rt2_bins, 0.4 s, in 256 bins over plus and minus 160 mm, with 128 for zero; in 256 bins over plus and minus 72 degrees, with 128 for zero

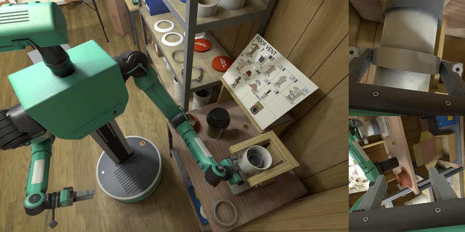R 287 -219 922, 38 81 -44, -22 -38 -90, 68. L 675 413 917, 30 79 -53, -94 35 -1, 106. Base. Camera 665 -17 1813, -43 35 -83, 65 76 -1

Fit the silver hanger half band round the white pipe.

0 128 128 128 128 128 128 97 132 138 128 128 128 128 37 128 128 128
